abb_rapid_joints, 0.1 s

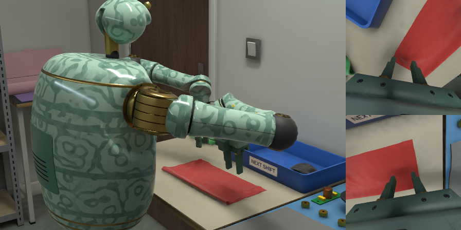R joints 85 34 -89 116 -145 105 47, 442 -106 892, 15 2 -99, 4 -100 -1, 41. L joints 97 34 -100 99 -122 93 -30, 500 146 893, 2 -2 -100, -92 -38 -2, 40. Torso joints 295. Base. Camera -488 -1200 1491, 52 81 -28, 84 -54 -2
T_ROB_R: MoveAbsJ [85.2,33.8,-88.8,115.9,-144.7,105.5,46.9], vmax, fine, tool0;
T_ROB_R: g_MoveTo 40.7;
T_ROB_L: MoveAbsJ [96.8,34.3,-100.1,99.0,-122.1,92.5,-29.7], vmax, fine, tool0;
T_ROB_L: g_MoveTo 40.3;
Set_torso [294.7];
Set_base [0.0,0.0,0.0];

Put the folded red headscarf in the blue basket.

T_ROB_R: MoveAbsJ [85.6,30.6,-89.7,120.5,-147.9,108.4,52.9], vmax, fine, tool0;
T_ROB_R: g_MoveTo 41.7;
T_ROB_L: MoveAbsJ [98.9,29.3,-102.0,93.6,-115.8,91.4,-56.0], vmax, fine, tool0;
T_ROB_L: g_MoveTo 42.1;
Set_base [0.1,-0.1,0.0];
